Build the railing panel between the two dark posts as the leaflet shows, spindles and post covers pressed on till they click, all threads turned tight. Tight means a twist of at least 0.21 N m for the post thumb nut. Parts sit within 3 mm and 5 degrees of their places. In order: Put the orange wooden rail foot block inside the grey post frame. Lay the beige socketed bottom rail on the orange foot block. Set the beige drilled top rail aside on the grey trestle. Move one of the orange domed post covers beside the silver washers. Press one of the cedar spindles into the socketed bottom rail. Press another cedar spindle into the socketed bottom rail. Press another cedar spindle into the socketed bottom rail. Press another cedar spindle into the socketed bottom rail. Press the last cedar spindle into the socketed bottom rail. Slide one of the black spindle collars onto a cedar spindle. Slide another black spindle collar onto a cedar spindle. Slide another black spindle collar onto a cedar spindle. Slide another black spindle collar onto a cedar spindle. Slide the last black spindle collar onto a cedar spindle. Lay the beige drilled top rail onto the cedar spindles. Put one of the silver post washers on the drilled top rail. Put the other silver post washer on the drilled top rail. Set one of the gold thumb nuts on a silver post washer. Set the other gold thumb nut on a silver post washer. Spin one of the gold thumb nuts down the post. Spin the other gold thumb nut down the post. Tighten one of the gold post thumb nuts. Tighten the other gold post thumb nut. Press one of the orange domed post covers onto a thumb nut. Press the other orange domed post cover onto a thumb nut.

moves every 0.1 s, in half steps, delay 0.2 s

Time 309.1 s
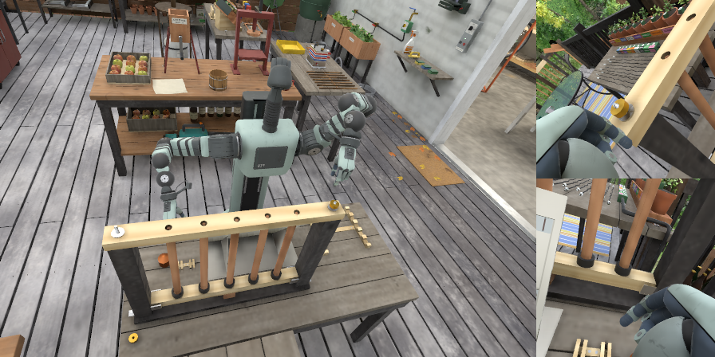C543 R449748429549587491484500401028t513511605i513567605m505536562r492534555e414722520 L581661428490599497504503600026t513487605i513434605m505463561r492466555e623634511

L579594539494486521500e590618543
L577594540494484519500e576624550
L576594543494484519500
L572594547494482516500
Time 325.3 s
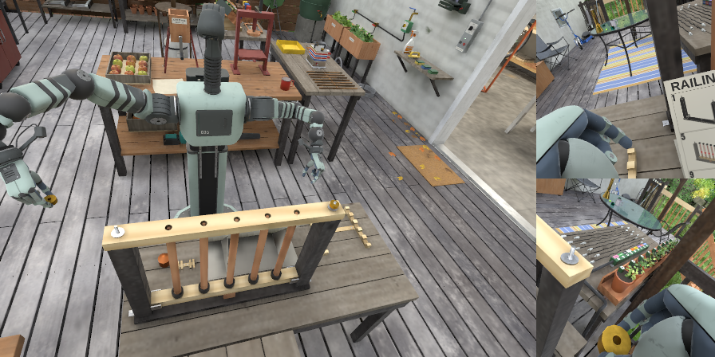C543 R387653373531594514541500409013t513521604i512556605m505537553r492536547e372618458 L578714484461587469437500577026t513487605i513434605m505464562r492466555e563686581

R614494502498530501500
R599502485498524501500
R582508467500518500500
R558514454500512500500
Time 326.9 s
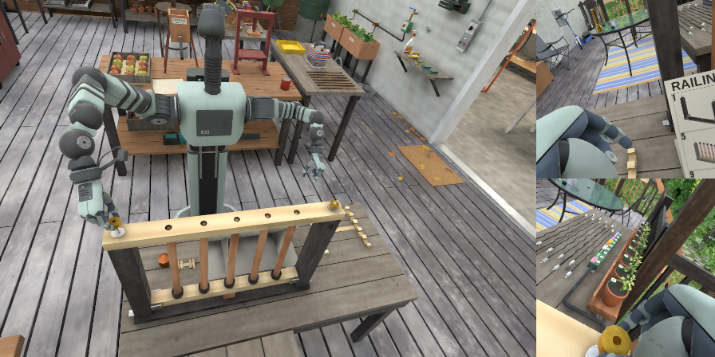C543 R427656361533594503510500401013t512521604i512556605m505537553r492536547e385613452 L578714484461587469437500577026t513487605i513434605m505464562r492466555e563686581

hold
R498502501
R498506501
R498510501
R498510501
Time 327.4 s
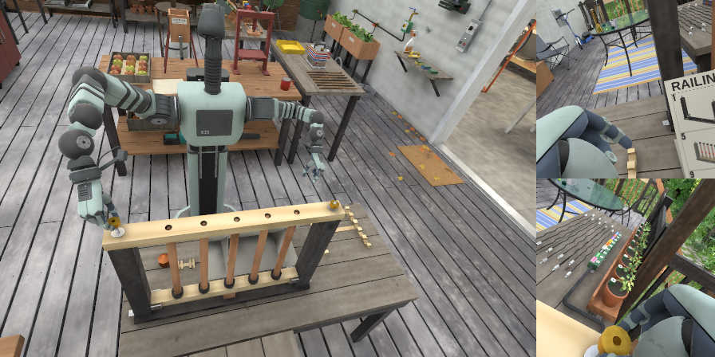C543 R427656361533594503510499401013t512521604i512556605m505537553r492536547e385613452 L578714484461587469437500577026t513487605i513434605m505464562r492466555e563686581

R498510501
R499510503
R499512503500502500500t502514497
R498512501
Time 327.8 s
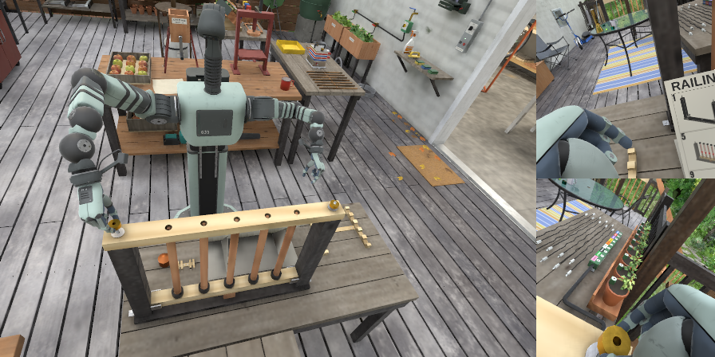C543 R427658361533594503510500401013t512521604i512556605m505537553r492536547e385614451 L578714484461587468437500577026t513487605i513434605m505464562r492466555e563686581

R496510502
R497510504
R497510504
R498512501
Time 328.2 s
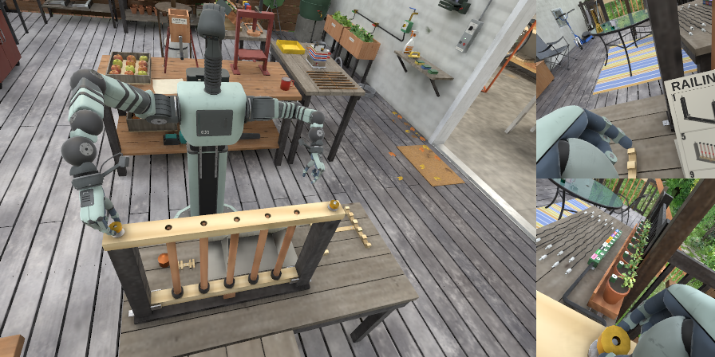C543 R427661361533594503509500400013t513520605i512555605m505537553r492536547e384615451 L578714484461587469437500577026t513487605i513434605m505464562r492466555e563686581

R498510501
R499508503
R498498501
hold
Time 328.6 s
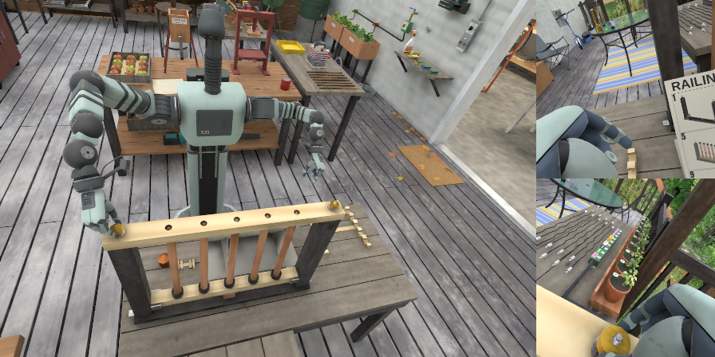C543 R427663361533594502509499400013t513520605i513555605m505537553r492536547e383616451 L578714484461587468437500577026t513487605i513434605m505464562r492466555e563686581

hold
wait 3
R496498502t500510498i501491498 L498488487501502497500t500502500i500498500
R496496502t500502500i500498500 L498476472502502495500t500506500i500494500
R498496501t500499500i500501500 L497458448505504491500t500507500i500492500
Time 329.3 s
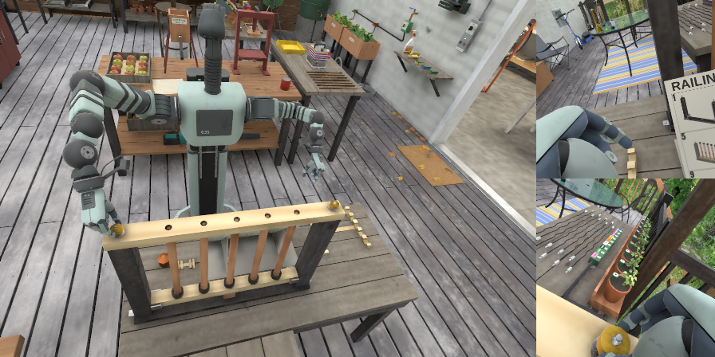C543 R427663361533594503509500400013t513520605i513555605m505537553r492536547e383616451 L578714484461587468437500577026t513487605i513434605m505464562r492466555e563686581

R498494501 L496440428506506490500
R499486503t500499500 L496428413509508487500
R496474506i500501500 L497426406508508485500
R493462521t500497500i500504500 L496424404508508485500
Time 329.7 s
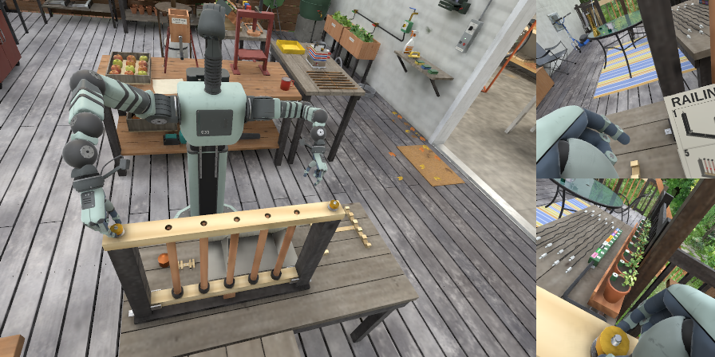C543 R427662361533594503509500400016t513519605i512557605m505537553r492536547e383615451 L578708477464589472438501579034t513493605i513428605m505464562r492466555e576678571

R489456541500498500500t500494500i500508500m500499503r500499503 L495422407508508485500
R487458555498492505500t500492499i500510500m500500505r500499504 L493420408508510485500
R485468556497486512500t500490499i500511500m500500505r500499504 L492422406508510485500
R494482525493476523500t500492500i500510500m500500505r500499505 L494426405508508485500e494406383
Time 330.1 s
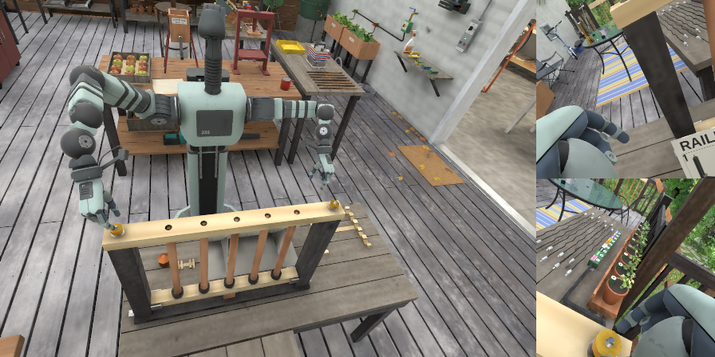C543 R426657363533594502509499400019t513517605i512559605m505537553r492536547e382612455 L578694457472594480443501582037t513494605i513426605m505464562r492466555e590660547

R505494491491468531500m500500504r500499505 L495426402510508484500e478396395
R514512464492464535500t500497500m500500503 L497426403510508484500e459386407
R515526457493468530500m500500502 L496426404508510485500e442386413
R509540469494478521500 L497426406508508485500e426394416
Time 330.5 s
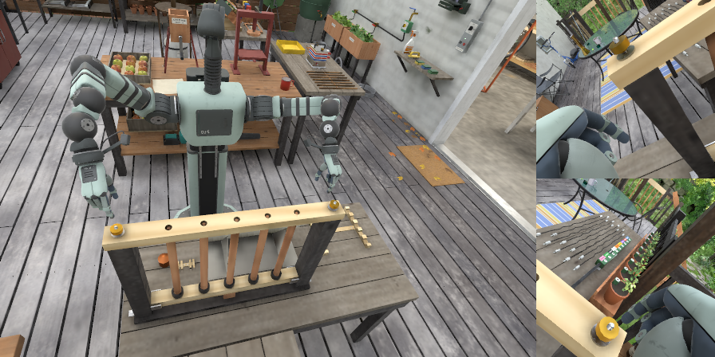C543 R424651371521598502522498403035t513507605i512572605m505537559r492534552e384608459 L577678438481597487449501586037t513494605i513426605m505464562r492466555e590640523

R504544485495486513500 L496428411508508485500e418416409
R498536496 L494446419506508486500
R498524501 L492472428505508487500
L497504448505504491500
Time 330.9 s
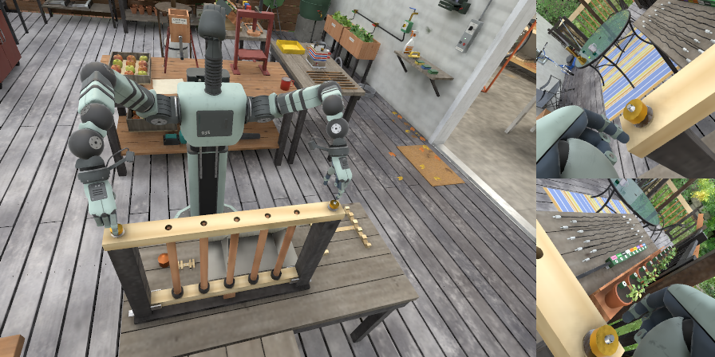C543 R426659363500600500542500409037t513505604i512574605m505537562r492534555e392609452 L578661415492600497455499589037t513494605i513426605m505464562r492466555e575619505

R504502503 L502524468502502495500
L503528488
R503498505 L502520499
L500510504
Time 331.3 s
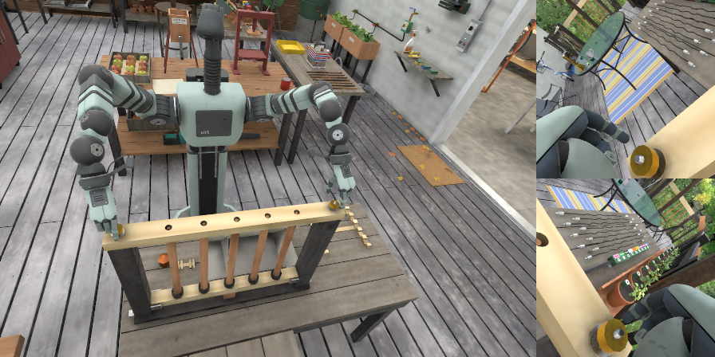C543 R426662362500600500543500410037t513505604i512574605m505537562r492534555e391610452 L577660403499600501459499591037t513494605i513426605m505464562r492466555e566616492

hold
hold
hold
hold
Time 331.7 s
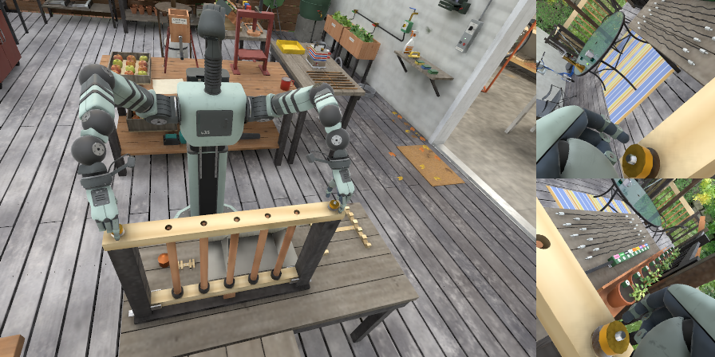C543 R426662363500600500543500410037t513505604i512574605m505537562r492534555e391610452 L577663402499600500459500591037t513494605i513426605m505464562r492466555e567617492

hold
hold
R500498504 L499498507
hold
hold
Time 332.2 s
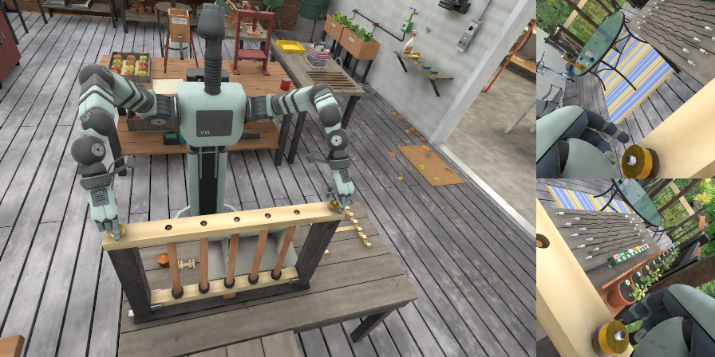C543 R426662362500600500543500410037t513505604i512574605m505537562r492534555e391610452 L577663402499600500459500591037t513494605i513426605m505464562r492466555e567617492

hold
R495498518499500503500 L493500517502500499500
R490498529499498503500 L487500528
R483498524498496501500 L481498525501496497500
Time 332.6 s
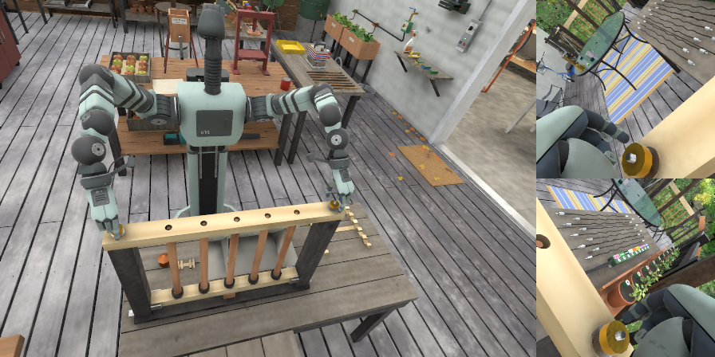C543 R426662363500600500543500410037t513505604i512574605m505537562r492534555e391610452 L577663403499600500459500591037t513494605i513426605m505464562r492466555e567617492

R478498511500494500500 L478496511499492498500
R475500503500492500500i501495500 L475498503500488500500i500505501
R475500508500492500500i501493500 L476498505500488500500i500507501
R478498515500492500500i501492501 L477496511500488500500i500508501
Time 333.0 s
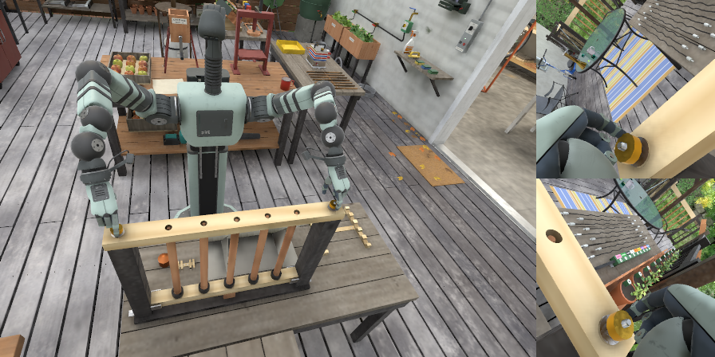C543 R424662366498600499545500411040t513505604i512579605m505537562r492534555e387609455 L574664406500600501456499590039t513494605i513421605m505464562r492466555e568616495

R483498519500492500500i500491501 L482496518500488500500i500509501e486486498
R492498524500492500500i501490501 L491496522500488500500i500510501e487484502
R500498527500492500500i501489501 L499498525500488500500i499510500e490486503
R510498526500490500500i503489501 L506500526500488500500i498509500e492490502
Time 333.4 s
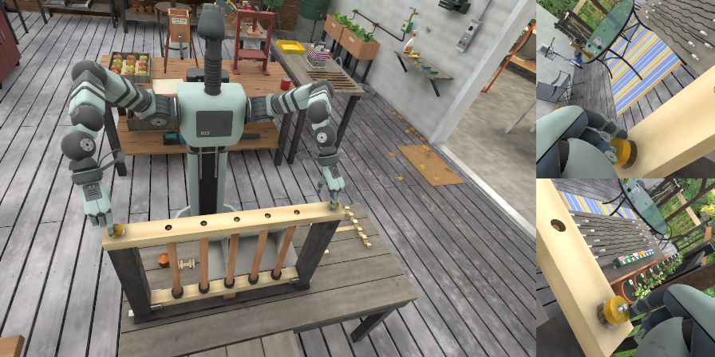C543 R420662366498600499550500413041t513505604i512579604m505537562r492534555e384609456 L570664406500600501449499586039t513495605i513421605m505464562r492466555e566614494

R520498523500490500500i503492501 L516500523500488500500i498507499e491492500
R526498516500490500500 L523502515501486502500i498503500e490494498
R526498507503490501500i502501500 L523504507501486502500i498499500e488494493
R520502499503490501500i500505500 L518502500500488500500i500494500e486494489
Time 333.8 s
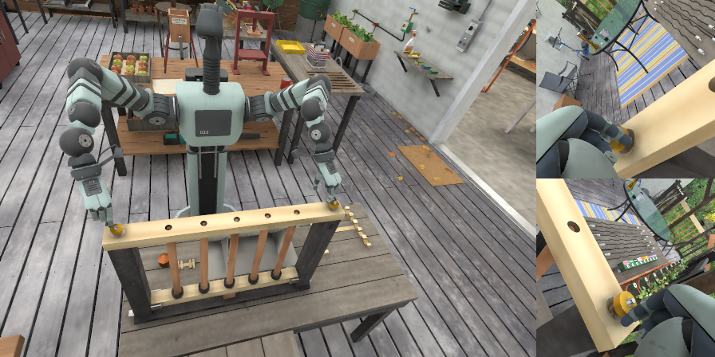C543 R419662371499600498554499416034t513505604i512566605m505537562r492534555e382609458 L569663411500600501442500582034t513495605i513433605m505464562r492466555e565612497

R515502495500492500500i499507500 L516502497502488499500i500491500e485494487
R514500491500492500500i499510500 L514500491500488500500i500489500
R511498486500492500500i499509499 L511502486500488500500i500488500
R506500479500492500500i498509499 L507502479500488500500i500487499
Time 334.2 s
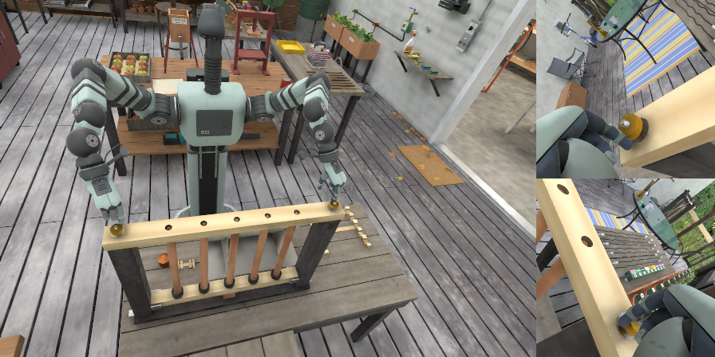C543 R424662372499600499560500420034t513505604i514567606m505537562r492534555e383609457 L574663412500600501435499576032t513495605i513435605m505464562r492466555e563610496

R498500477498494501500i498508499 L501502475500490500500i501488499
R489500478498494501500 L492500475500490500500
R482500482500492500500 L484498481500490500500i501498500
R480498490499492498500i499499500 L480496487499488498500i500504501e465496473
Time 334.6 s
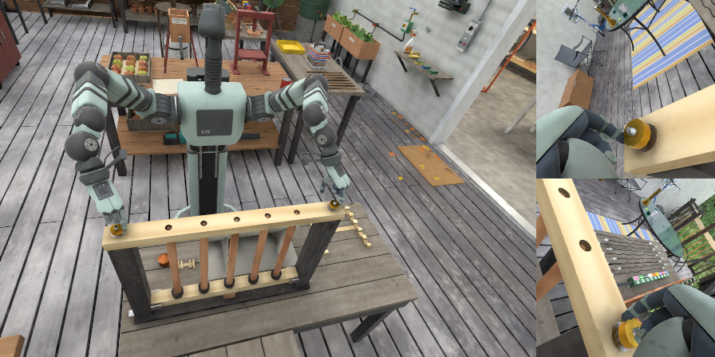C543 R426662368498600499565500424038t513505604i513575605m505537562r492534555e386610454 L576664408499600501428499570038t513495605i512423605m505464562r492466555e559610491

R479496494499492498500i500496500 L480496492499488498500i500506501e462494476
R479498499500492500500 L480498496500488500500e464496477
R479500503500492500500i501494501 L479498499500490500500i500506500e471498481
R482498509500494500500 L479500503500490500500i500507500e473496486
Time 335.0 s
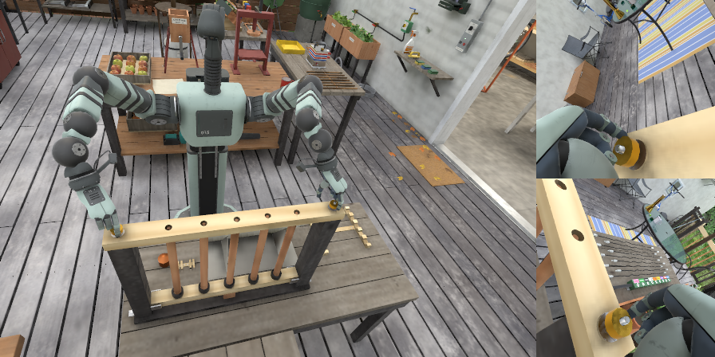C543 R422662364499600499569500428040t513505604i512578605m505537562r492534555e387612452 L572664404500600501423499564039t513495605i513422605m505464562r492466555e552609486

R483498515500494500500i501492501 L481498511500488500500i500508500e478496491
R485498520500492500500i501491501 L482496518500488500500i500509501e481496494
R493498526500492500500i502490501 L489498523500488500500e483494497
R501498529500490500500i503489501 L497498526500488500500i499509500e487494500
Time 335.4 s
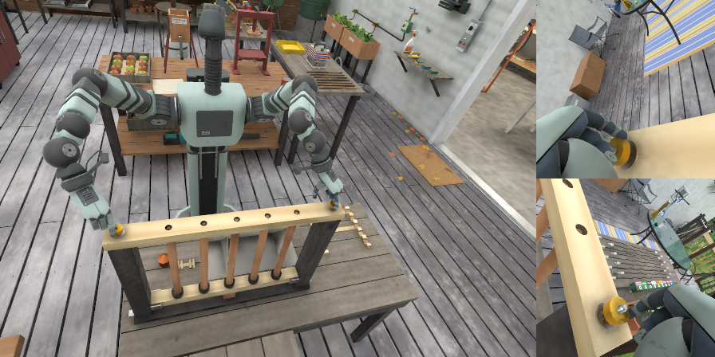C543 R419662364499600499573500431041t513505604i511579605m505537562r492534555e385613452 L569664403500600501418499557039t513495605i513422605m505464562r492466555e547608484

R512498530500490500500 L507498528500488500500e490496498
R521498525501490502500i504495500 L516500523500486500500i498503500e490498498
R526498516501490502500i503500500 L519504517501488502500i499498500e488500495
R525500506500490500500i502503500 L520504508501488502500i499495500e487502491
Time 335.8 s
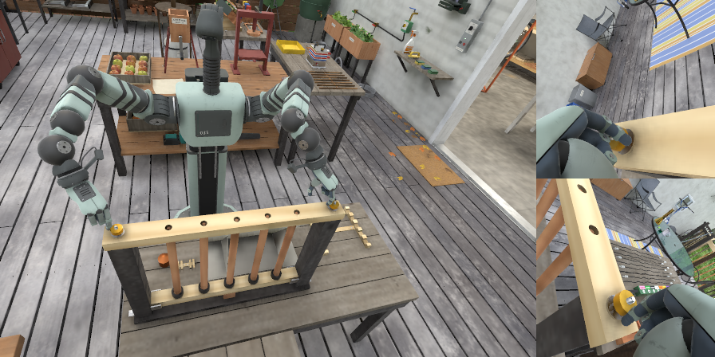C543 R417662368500600499576499435035t513505604i512568605m505537562r492534555e382612454 L566663406500600501414500551034t513495605i514432605m505464562r492466555e545606485

R520502499500492500500i499506500 L519504502500488500500i499492500e488504488
R517500494500492500500i498508500 L518504496500488500500i499489500e485508483
R515500490500492500500i498509500 L518504491500488500500i499488500e481512478
R513498485500492500500i497509500 L519504484500488500500i500486500e477516471
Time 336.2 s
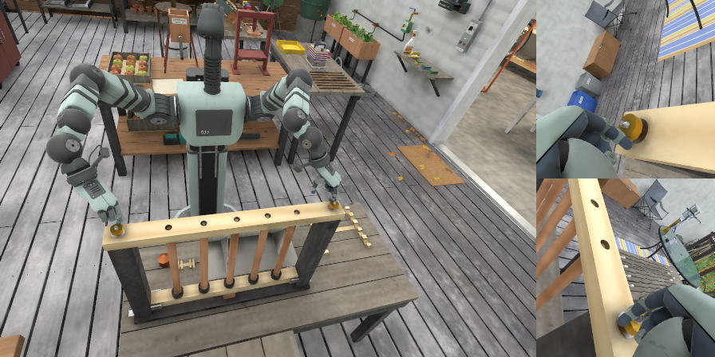C543 R421662370499600499580500440034t513505604i515565605m505537562r492534555e384612454 L569663409499600501410499544032t513495605i513435605m505464562r492466555e543605485

R509498478500494500500i497509499 L515504480500490500500i501487499e475518468
R500500473500494500500i497508499 L507502474500490500500i502490499
R490500476498494501500i497505499 L498500477500490500500i502496499
R483498484498492501500 L491498482500488500500i501504500
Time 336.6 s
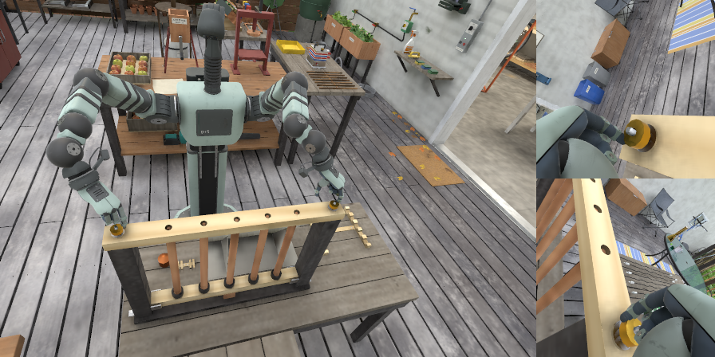C543 R424662368499600499584500446038t513505604i514574606m505537562r492534555e387614450 L573664407500600501406499534038t513495605i511423605m505464562r492466555e539608480

R483496493500492500500i501497500 L488496488500488500500i500507501
R483496497500492500500i501495500 L485498492500490500500e462528467
R484496499500492500500 L483500493500490500500i500505501e462524472
R482498504500494500500i501494501 L480500496500490500500i500506501e466522476
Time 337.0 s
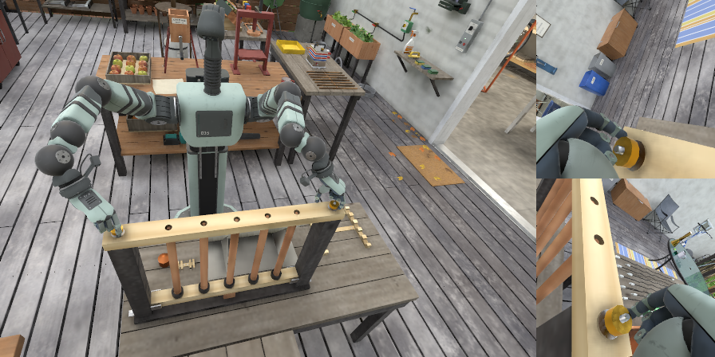C543 R421663362499600499587500450040t513505604i511579605m505537562r492534555e390617446 L572664401499600501404499526039t513495605i513422605m505464562r492466555e533613473

R481500507500494500500i501493501 L480500501500490500500i500508501e472520480
R485500510i502492501 L485498505i500508500e483516488
R491498509500498500500i502490501 L491500509i500509500
R498498510i502490501 Li500508500
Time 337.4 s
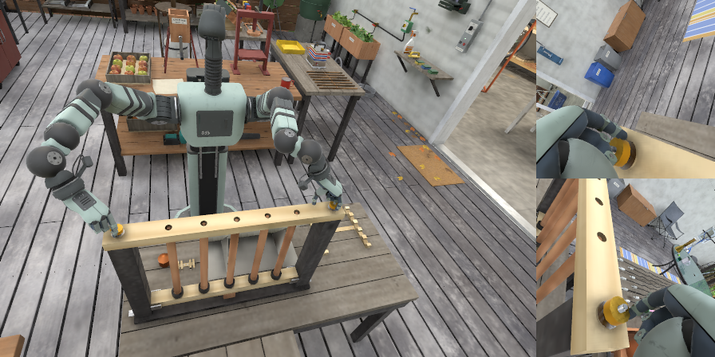C543 R419662362499600499589500455041t513505604i511579605m505537562r492534555e390618445 L569664399500600501402499519039t513495605i513422605m505464562r492466555e526616469

Li499506500
Ri502494500 L504500509498498501500i499503500
Ri502496500
Li498500500
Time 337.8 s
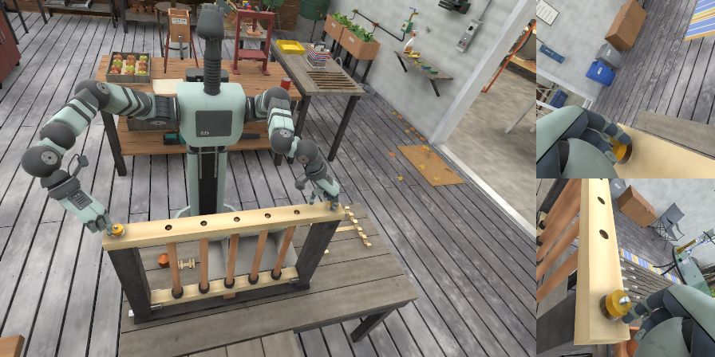C543 R417662362499600499589500455037t513505604i512572605m505537562r492534555e389618445 L567664399500600502402499519035t513495605i514429605m505464562r492466555e525616469

Ri502499500 Li498499500
R503498510i502500500 Li498498500
R503498516i502501501 L501502515
R502500523 L496502524i498498500
R505500529i502501501 L497502530i498498500
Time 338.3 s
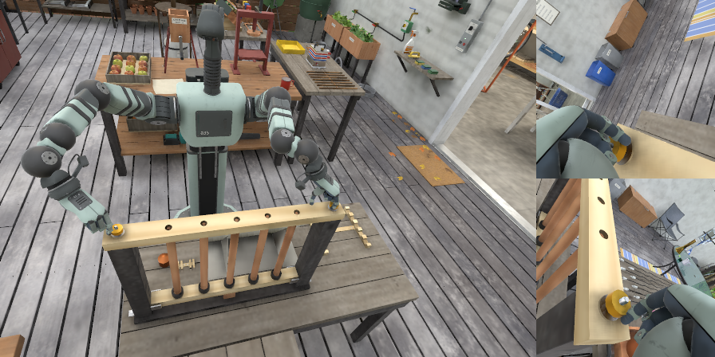C543 R417663362499600499589500455036t513505604i513570605m505537562r492534555e389618445 L567664399499600501402499518035t513495605i513430606m505464562r492466555e526616469

R509500533i502501500 L501502535i497500499e504480518
R517500534i503502500 L509502538i496499499
R523498529i503505500 L519502535i496496499
R528498517i503507500 L523502524i496494499
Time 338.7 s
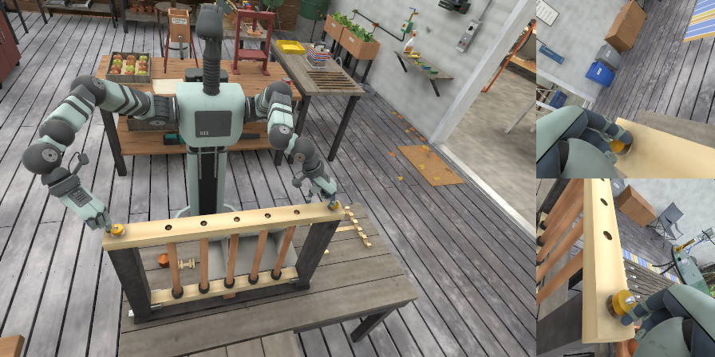C543 R416663364499600499589500454036t513505604i512570606m505537562r492534555e386616449 L565664401500600501402500519035t513495605i515429606m505464562r492466555e527611473

R529500506i502509500 L525506515i497492499
R526502498i500510499 L524506504i499491500
R521502492502500499500i500510499 L521504498i499491500
R516500488i498508499 L519502493i500493500
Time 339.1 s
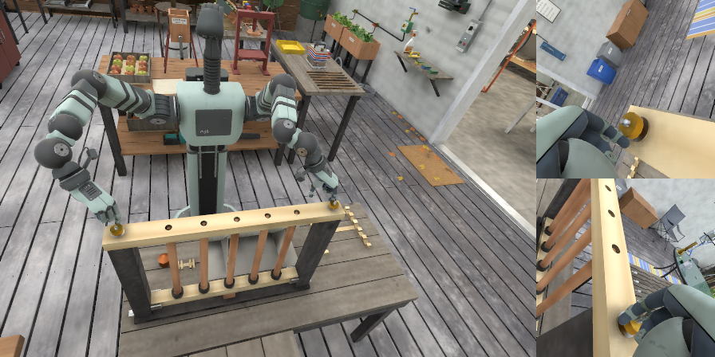C543 R419662369499600499589500455035t513505604i515568606m505537562r492534555e386614450 L568664407499600501402499518034t513495605i511431605m505464562r492466555e530608477

R511500486500500500500i498505499 L514500489
R502498486i498498500 L509500487i502502500
R497498486i498495500 L505498487i502504500
R494498487 L497498486i503505500
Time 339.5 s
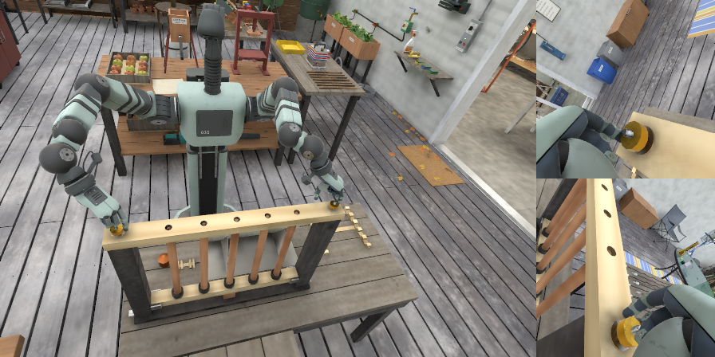C543 R424663366499600500590501456040t513505604i514579605m505537562r492534555e389616448 L572665405499600501402499517039t513495605i510422605m505464562r492466555e531610475

R488498488 L492500484i502505501
R482498491i499495500 L485500487
R478500495 L480500490i502506501
R475500503i499494501 L477498498
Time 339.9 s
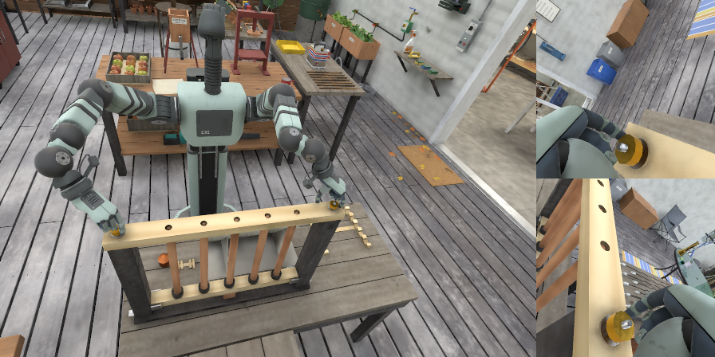C543 R423663363499600500590501456040t513505604i513577605m505537562r492534555e391618445 L573664402499600501402499517039t513495605i512423605m505464562r492466555e528614471

R476500510i500493501 L478498506i500507500
R483498519 L481498516i499507500
R488498526i502491501 L485498523i499507500
R497498530i503491501 L492498529i499506500
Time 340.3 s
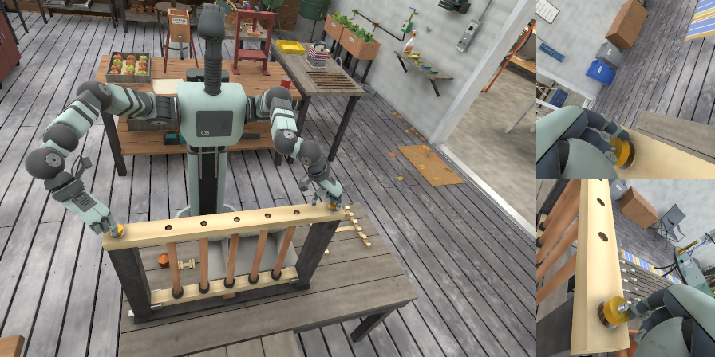C543 R419663361499600499590500456040t513505604i511577605m505537562r492534555e390619445 L569665399499600501402499518038t513495605i514424605m505464562r492466555e526615470

R505498533 L499498534i498505500
R515498535i504495500 L508498534i498502500
R523498529i503500500 L515500531i497499500
R527500518i502504500 L519502522i498496500
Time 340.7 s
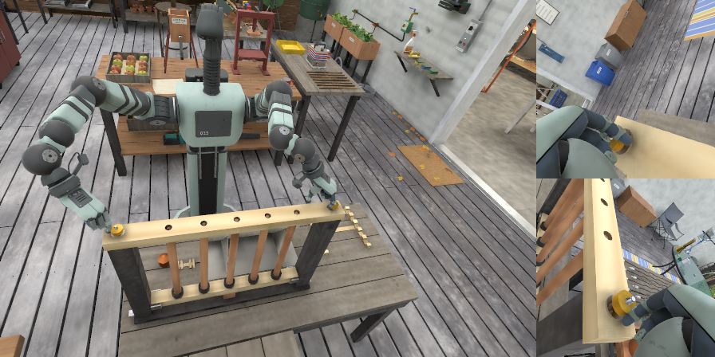C543 R416663365500600499589500455035t513505604i511568606m505537562r492534555e386616448 L565664402500600501402499519034t513495605i515432606m505464562r492466555e527610473

R525500506i500505500 L522504514i498494500
R521502498i500507500 L522504505i498491500
R519502493i499509500 L522504500i499490499
R516500488i499510500 L523504493i500489499
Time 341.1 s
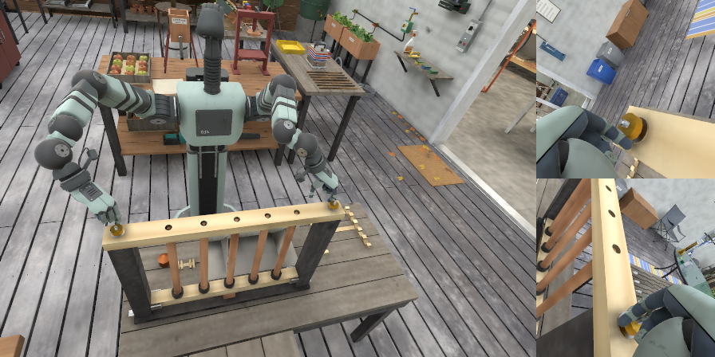C543 R420663369499600499590500455034t513505604i514566605m505537562r492534555e386614450 L568664407499600501402499518032t513495605i512435605m505464562r492466555e530608476

R514500482i498510499 L520504486i501490499
R507500479i498509499 L513502480i502492499
R497500479i497507499 L504500480500500500500
R488500484i498501500 L497498484i501502501
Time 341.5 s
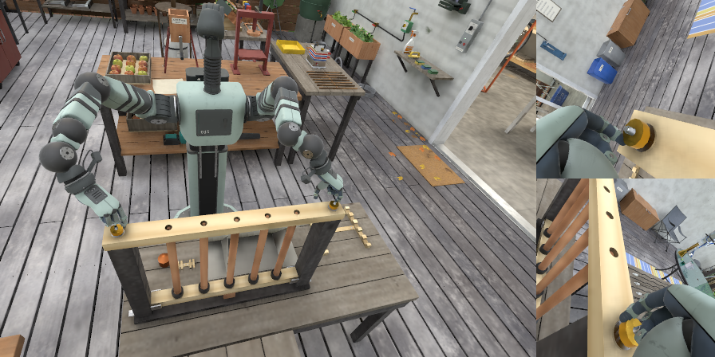C543 R424663367499600500590501456037t513505604i515573606m505537562r492534555e389615448 L572664406499600501402499517037t513495605i510425605m505464562r492466555e531610475

R484496490i500497500 L489496487i500504501
R485496496i500495500 L488496493i500504501
R485498501 L485500496i500505501
R482498504i500494501 L482500500i501507501
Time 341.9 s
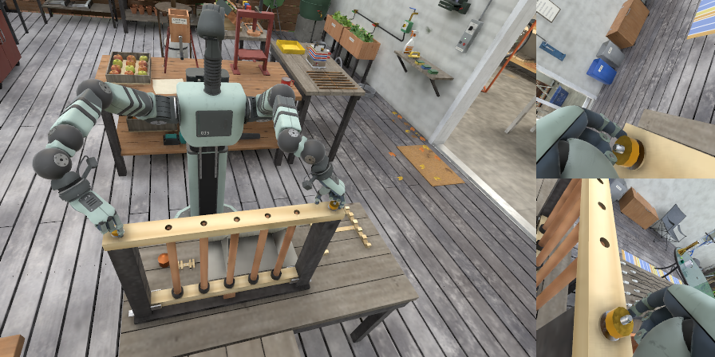C543 R422663362499600500590500456040t513505604i512578605m505537562r492534555e391618445 L572665401499600501401499517039t513495605i512422605m505464562r492466555e528614471

R478498509 L478500504i501508501
R479500517i501492501 L477500511i501510501
R485500523i502490501 L478498519i500511501
R494498529i503489501 L487498528i499512500
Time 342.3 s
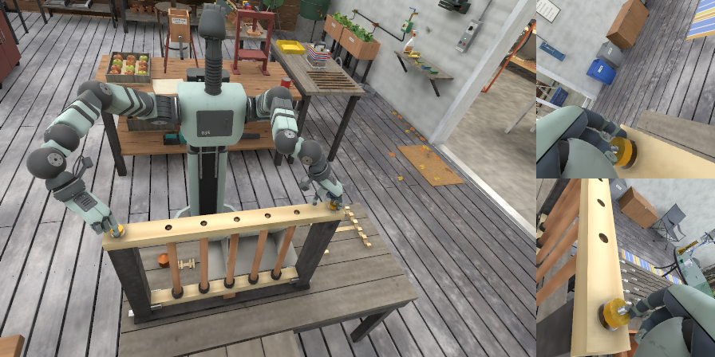C543 R420663362499600500590501456041t513505604i512579605m505537562r492534555e390618445 L570665400499600501401499517040t513495605i513420605m505464562r492466555e526615470

R503498534i504489501 L497498535i498510500
R516498537i504491501 L509500536
R524496531i504497501 L515500531i498501500
R521498516i503502500 L513504518i499496500
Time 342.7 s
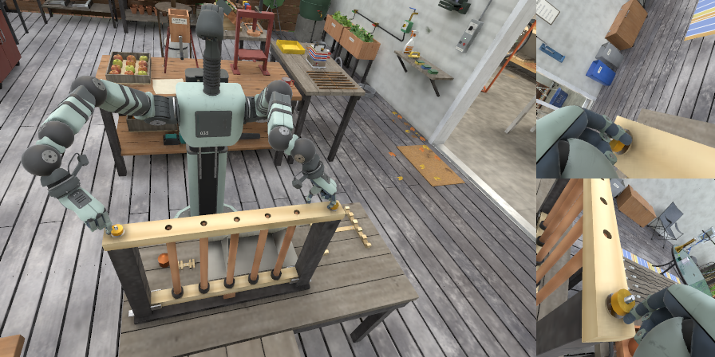C543 R416663364500600499589500454036t513505604i511570605m505537562r492534555e386616449 L565665402500600501402499518034t513495605i514432605m505464562r492466555e527611473

R510502502i500505500 Li499493500
Ri499506500 Li500492500
Ri498509500 Li500490500
Ri498509499 Li500490500
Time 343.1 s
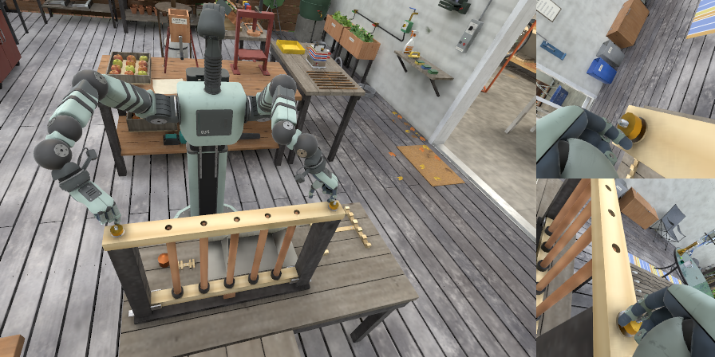C543 R419663369499600499590500456034t513505604i515566605m505537562r492534555e386615450 L568664407499600501402499517032t513495605i512435605m505464562r492466555e529609476

Ri497509499 Li501490499
R506500499i497509499 L508502498i501490499
R513500498i496510499 L516502501i501489499
R519500498498500501500i496511499 L524502504500498500500i501488499
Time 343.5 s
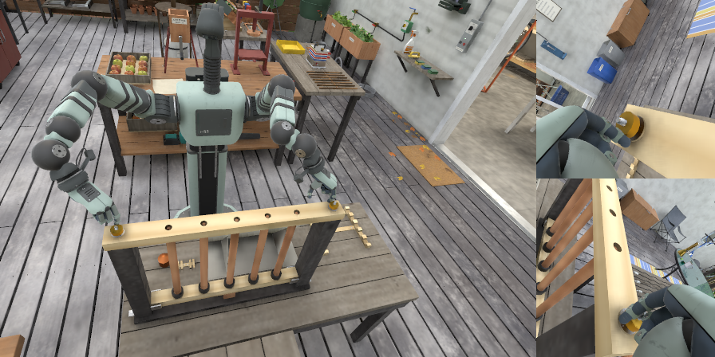C543 R418663369500600500590500456035t513505604i515569606m505537562r492534555e386615450 L567664407499600501401499517034t513495605i512431606m505464562r492466555e529609475

R524500495i496512499 L530502501i502487499
R525500488i496513498 L529502495
R519500480i496513498 L521502488i502492499
R508500480 L513500485i501499500
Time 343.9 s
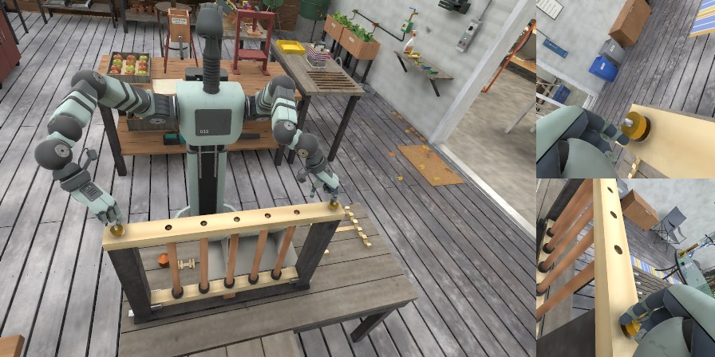C543 R420663369500600499590500456035t513505604i513569606m505537562r492534555e387615450 L569664408500600501401500516036t513495605i512428605m505464562r492466555e530609475

R498498483i499502499 L504498485i499506501
R492496488i502494501 L499494489i499508501
R489496492500500500500i503492501 L495496489
R489498492i502493501 L492500488
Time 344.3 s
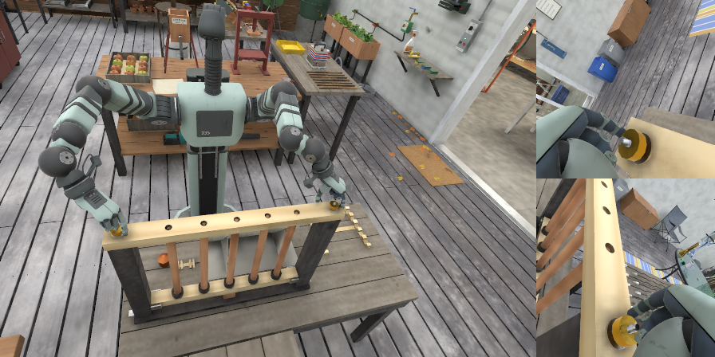C543 R424664364499600499590501456042t513505604i510582604m505537562r492534555e390616447 L573665403499600501401499516040t513495605i513420605m505464562r492466555e530612473

R485498492i501493501 L488502488i500505500
R480500496i501493501 L482500491
R478500504i501493501 L478500500i501506500
R479500512i501492501 L478498509i501507501
